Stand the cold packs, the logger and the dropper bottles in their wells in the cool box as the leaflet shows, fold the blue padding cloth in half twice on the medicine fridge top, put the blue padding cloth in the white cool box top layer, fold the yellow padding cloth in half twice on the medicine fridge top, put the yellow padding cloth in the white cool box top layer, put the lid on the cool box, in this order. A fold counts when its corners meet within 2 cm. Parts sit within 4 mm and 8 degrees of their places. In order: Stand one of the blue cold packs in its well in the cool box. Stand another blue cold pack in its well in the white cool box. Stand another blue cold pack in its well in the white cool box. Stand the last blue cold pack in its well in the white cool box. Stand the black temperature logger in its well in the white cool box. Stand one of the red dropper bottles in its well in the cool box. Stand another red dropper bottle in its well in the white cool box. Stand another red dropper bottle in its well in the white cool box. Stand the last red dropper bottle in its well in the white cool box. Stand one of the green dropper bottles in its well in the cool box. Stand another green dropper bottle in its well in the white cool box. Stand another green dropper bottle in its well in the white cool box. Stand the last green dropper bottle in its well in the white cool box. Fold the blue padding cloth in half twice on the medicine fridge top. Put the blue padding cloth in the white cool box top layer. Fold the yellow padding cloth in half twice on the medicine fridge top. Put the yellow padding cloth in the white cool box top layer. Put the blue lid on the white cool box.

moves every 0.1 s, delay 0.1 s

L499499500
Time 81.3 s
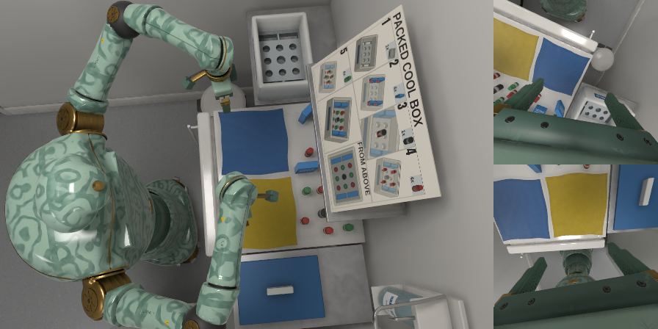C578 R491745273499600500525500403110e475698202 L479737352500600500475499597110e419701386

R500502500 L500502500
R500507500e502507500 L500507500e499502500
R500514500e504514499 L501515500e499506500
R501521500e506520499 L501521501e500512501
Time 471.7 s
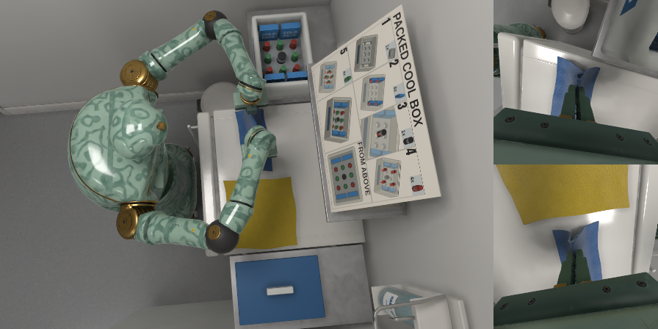C578 R507797317499600500401499487004e481738249 L502798361500600500599500514004e470762423

R522486501499502499500 L526486501
R521488501 L524488501500502499500
R519490500500501499500 L521490501
R513492500 L515492500
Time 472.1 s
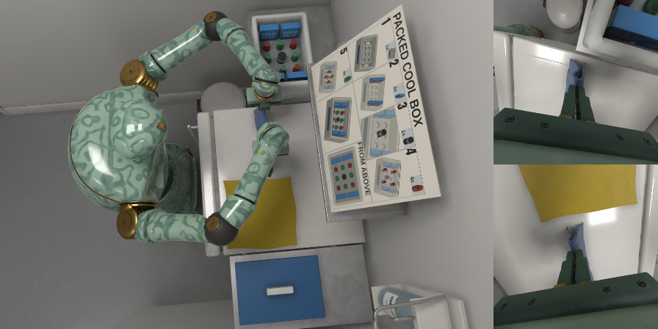C578 R516791318500600499401500489004e480737255 L513791362500600500599500511004e472756418

R508495500500501500500 L510495500
R504497501 L504497500
hold
L499499500500501500500
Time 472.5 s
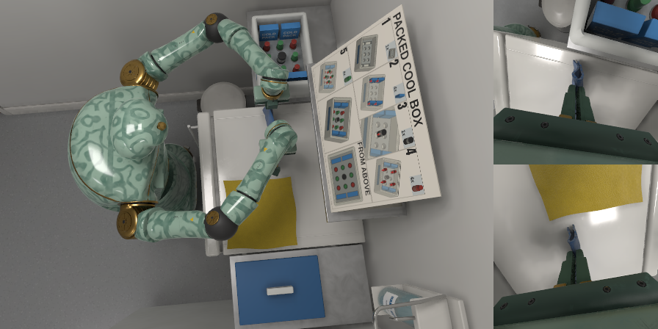C578 R521789318500600500401499490004e480736258 L517789362500600500599500510004e473754415

hold
hold
hold
hold
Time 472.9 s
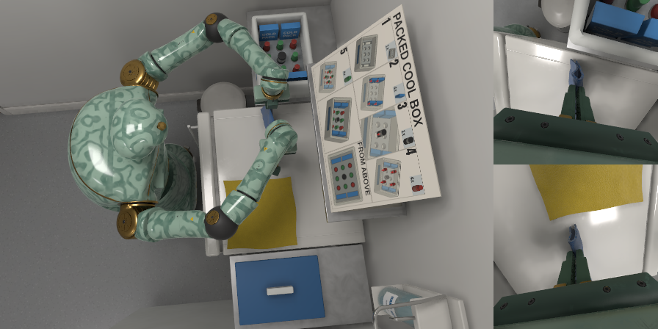C578 R521789318500600500401500490004e480736258 L518789362500600500600500510004e473754415

hold
hold
hold
hold
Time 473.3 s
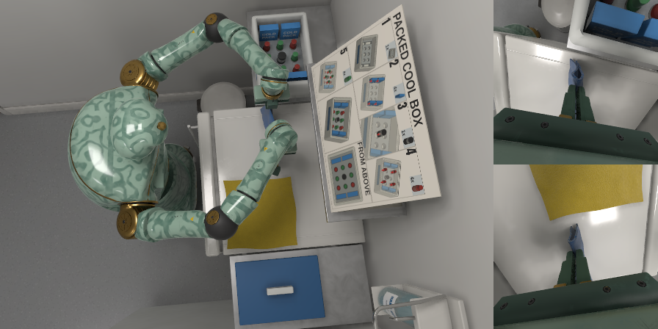C578 R521789318500600500401500490004e480736258 L518789362500600500600500510004e473754415

hold
hold
hold
hold
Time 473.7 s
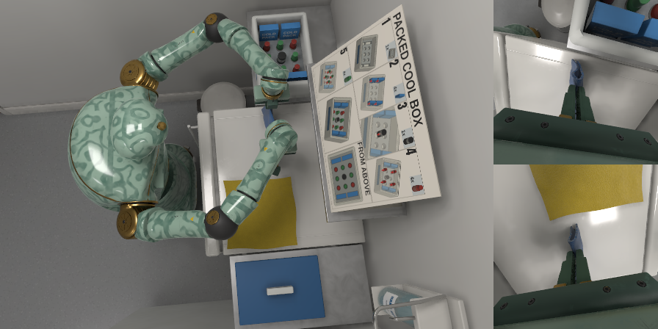C578 R521789318500600500401500490004e480736258 L518789362500600500600500510004e473754415

hold
R495502499500501499500 L495502499500500499500
R490505499501501498500 L491505499
R486507498501500497500 L486508499501500498500
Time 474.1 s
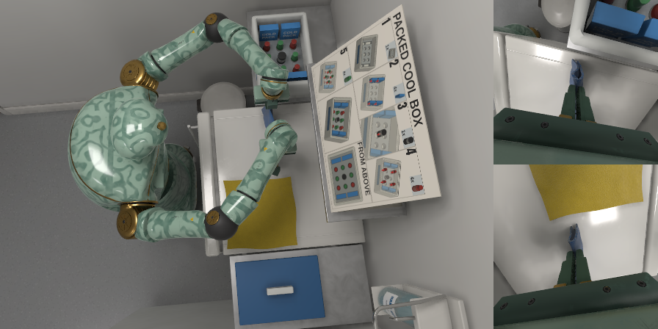C578 R521789318500600500400500490004e480736257 L517789362500600500600500510004e473754415

R483509498501500496500 L483510499501500497500
R482511498500501496500 L482511499500500497500
R481511499500501496500 L481511498500501497500
R482512499501500497500 L482512499500501497500
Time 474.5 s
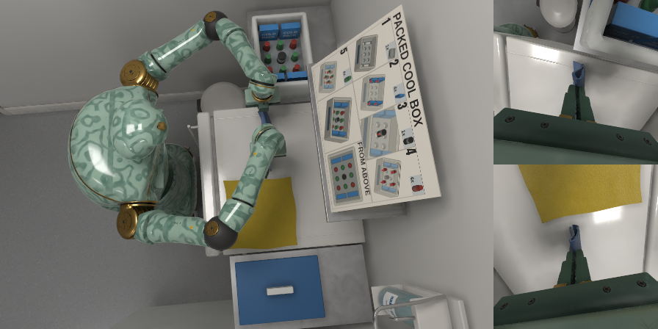C578 R514793317505600500401506491004e480737251 L511794361505600501599495510004e471758420

R482512499501500497500 L482512499500500497500
R482512499500500497500 L483512499500500497500
R482512499500500497500 L482512499501500497500
R482513499500500497500 L482512499501500497500
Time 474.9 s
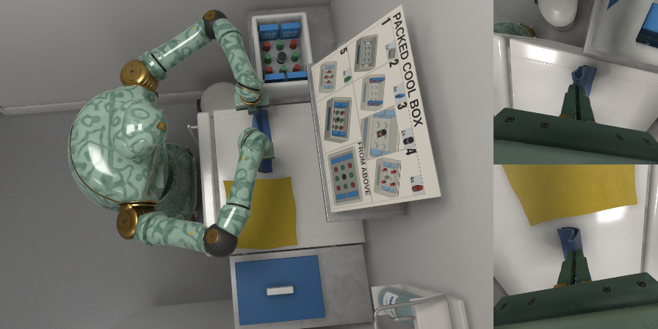C578 R507798316511599501401511491004e480738246 L503799361510600501599490509004e470762424

R483513499501500496500 L483513498500500497500
R483513499501500497500 L483513499500500497500
R483513499500500497500 L483513499500500497500
R483513499500500497500 L483513499500500497500
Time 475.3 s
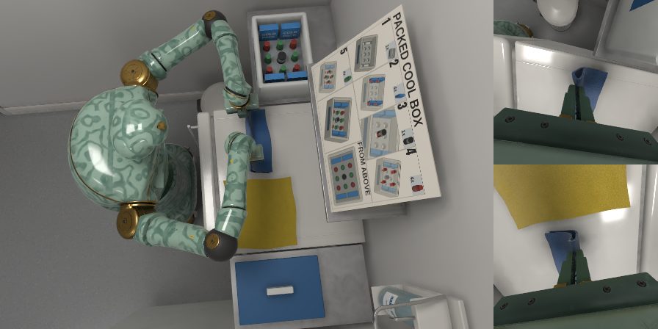C578 R500804316515599502402515491004e480739244 L496805360514599501598486510004e469766426

R483513499500500497500 L483514499500501497500
R484514499500500497500 L484514499501501497500
R483514499500500497500 L484514499501500497500
R483513499501500497500 L483513499500500497500
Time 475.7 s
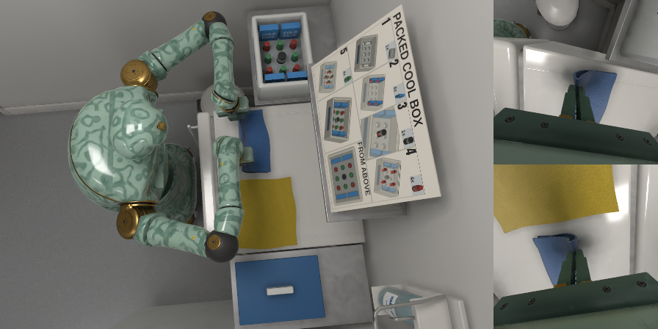C578 R493810315520598502402520492004e480741243 L489811359519598502598481509004e468770428

R482511499501500497500 L482512499500500497500
R483509499 L483509499
R484506499500499499500 L485506499500500499500
R488504499 L488504499500500499500
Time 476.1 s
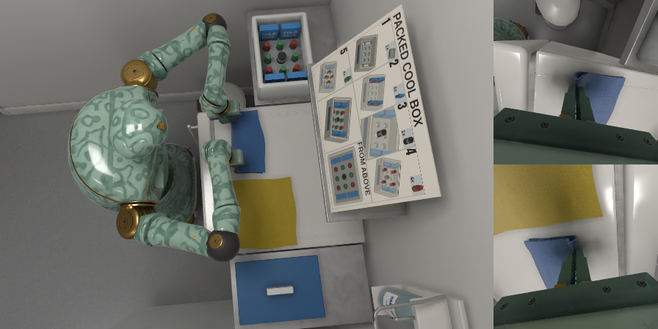C578 R486815314524597502403524492004e481742244 L482816359523597502597477509004e468774428

R492502499500500499500 L491502499
R496501499
R498500500
hold
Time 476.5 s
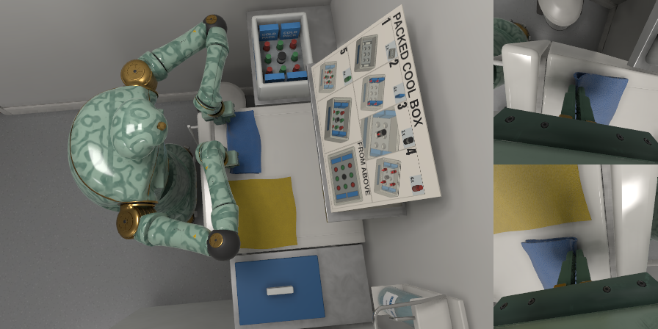C578 R482817314525597503403525491004e481742244 L479817358524597502597476509004e468774428

hold
R500499500500500500512 L500500500500500499512
R499499500499500501518 L499500500500500499518
R496499500499500502500 L496499500500500501500
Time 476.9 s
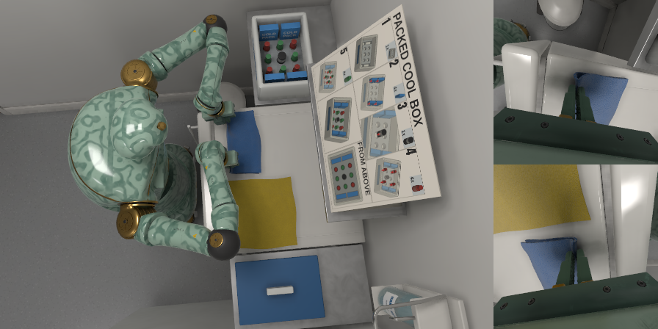C578 R482817314524597502403524491016e481742244 L479817358524597502597476509009e468774428

R493499499500500503506 L493499500500500503506
R490500499500500505500 L491500499500500505500
R489500499500500507506 L489500499500500507506
R489500500499500507500 L489500499499500508500
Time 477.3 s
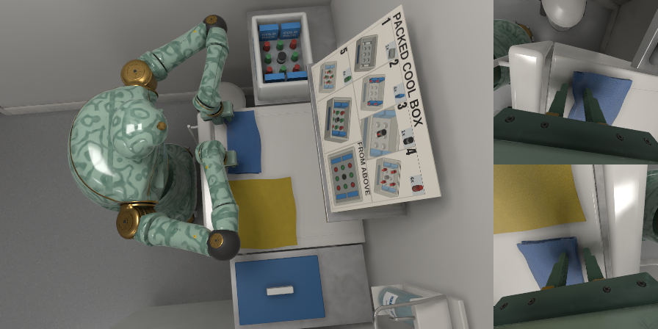C578 R480816314521598502403521491028e482743244 L477817358521598502597479509028e468775428

R490500499499500507504 L489500500499500507504
R491498499499500506500 L491498500500500506500
R494495499500500505500 L494494499500500505500
R497488500500500504500 L496488499500500504500
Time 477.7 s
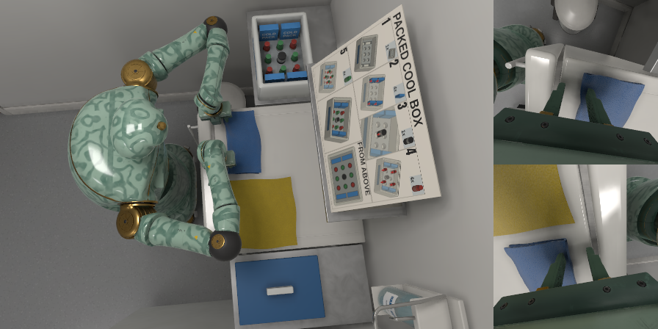C578 R476817313511599501401511491038e482744244 L473817358511599501599489509038e469776427

R499483500500500503500 L498484500500500503500
R499487500 L499487500
hold
hold
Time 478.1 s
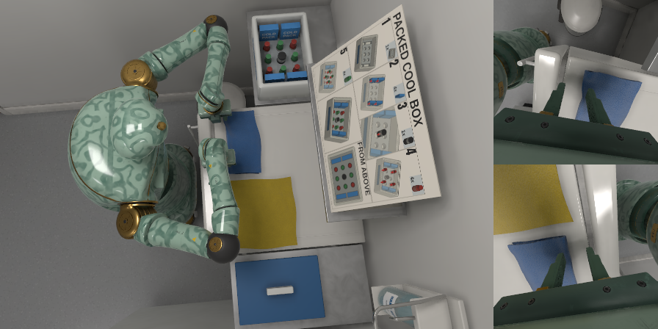C578 R475811313506600500401506491038e481742242 L472812358506600501599494509038e469774427

hold
hold
R500496500500496500500 L503495500500504501500
R500492500500492501500 L506489501499509503500
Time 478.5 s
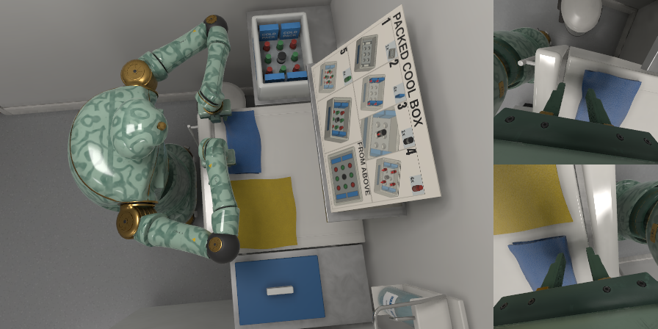C578 R475811313506600500401506491038e481742242 L472812358506600501599494509038e469774427

R500488500500488501500 L509484502499514503500
R500487500500485500500 L511483502500517503500
R501487501499484499500 L513485502500518503500
R501490502499484499500 L513488501500518502500
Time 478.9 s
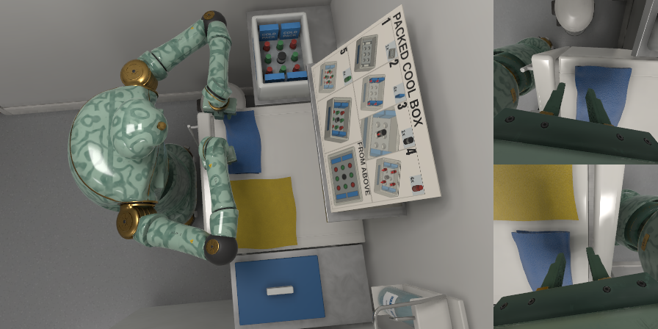C578 R475806313505600501404505472038e480740241 L476805358501600500599499488038e468769428

R500493505498484499500 L514493501499518501500
R500496506497484498500 L514496501499518501500
R501498506496484498500 L514498501499518501500
R501499506497484498500 L513498501498518501500
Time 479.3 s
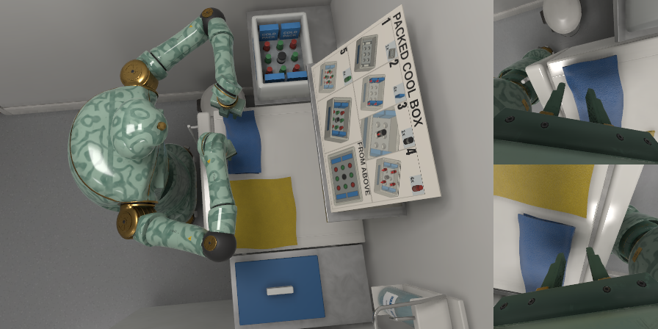C578 R476804315507600499414506450038e479738244 L482803359498600499592501462038e468765428

R500499507497484498500 L513498501498518501500
R500498507497484498500 L514498501499518500500
R500498507497484498500 L514499501499519500500
R500499507497484498500 L513499500498519500500
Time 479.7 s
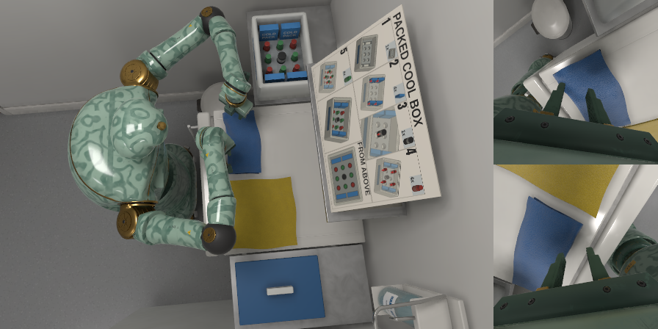C578 R476804318510599497428505431038e479736249 L488802360497600497579501439038e467763427

R500499507497484498500 L513499500498518501500
R501498507497484497500 L513500501499518501500
R501498507497484497500 L512501500499518501500
R500499508497484498500 L511503499498518501500
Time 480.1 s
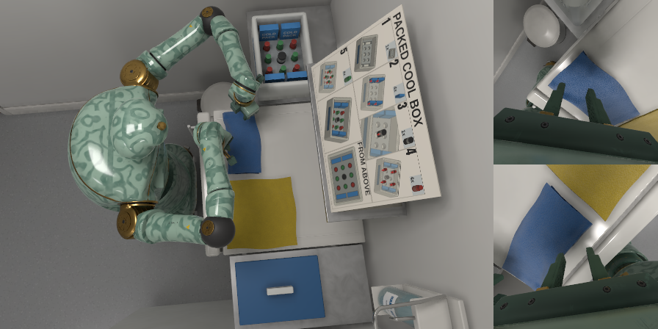C578 R476803321515599495447504416038e478734253 L494802360494600497559501419038e468761426

R500499509497484498500 L509505500498518502500
R501500511497484498500 L508507500499518503500
R501501515497484497500 L507508499499518503500
R502502520497484496500 L506509499498517504500
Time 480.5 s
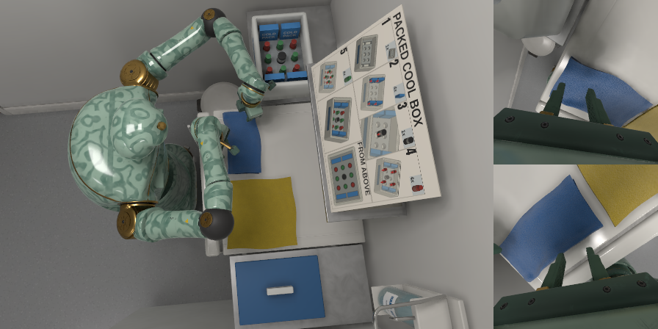C578 R477803326518598495468501405038e477732258 L498805360489599497536501407038e469761424

R502504530498485495500 L505509499498516504500
R503505539499486495500 L505508499499514503500
R504507543500486495500 L503506499499511502500
R504507543500487494500 L502504500499507501500
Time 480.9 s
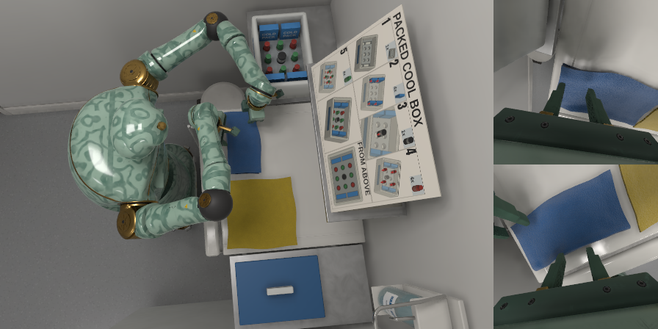C578 R478805339526597497489500401038e476732270 L500809360483599498514500401038e471761421

R503506540500488494500 L500502500500503500500
R502505535501489495500
R502504525501492497500 L499499500500500500500
R501503516501495498500
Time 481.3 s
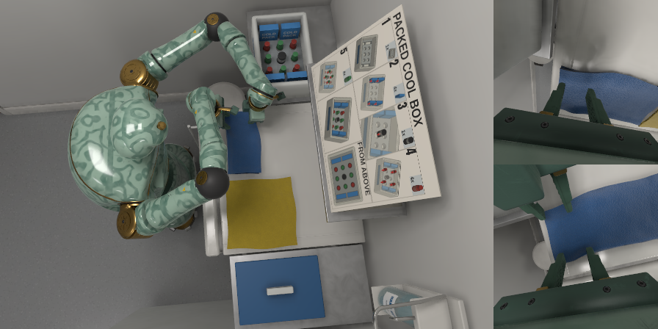C578 R479808355533594502506500400038e474734285 L501810360483598498510500400038e472761421

R500501508
hold
hold
R500499500500500500500
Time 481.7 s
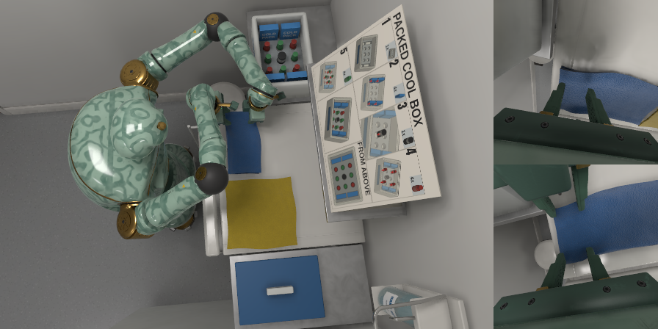C578 R479809358534594503509500400038e473735288 L501810360482598498510500400038e471761421

hold
hold
R500502500 L499502500
R500506501 L498505500
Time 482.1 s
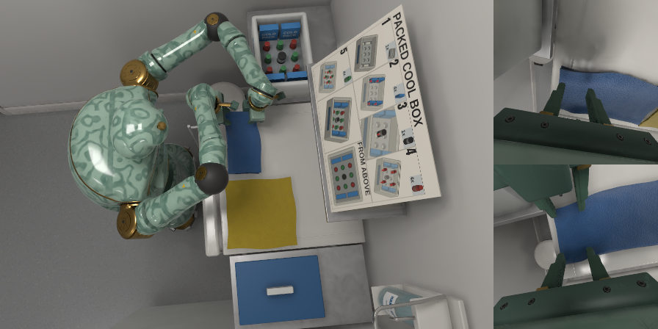C578 R479809358534594503509500400038e473735288 L501810360483598498510500400038e471761421

R501509502 L497509501
R501511503 L497511502
R501511503 L497511502
R501509502 L497509501
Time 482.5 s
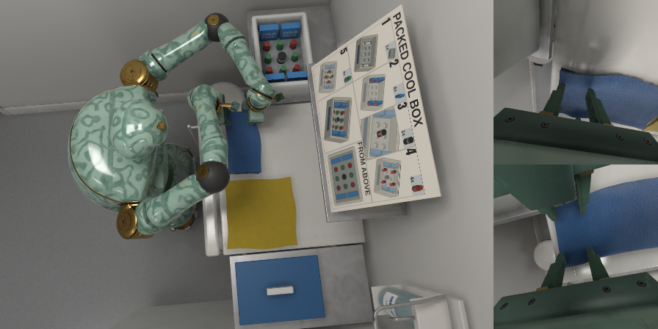C578 R480812359534594503509500400038e474737289 L500813360482598498510500400038e471764422

R500506501 L498507501
R500504500 L499504501501500499500
R500502500
hold
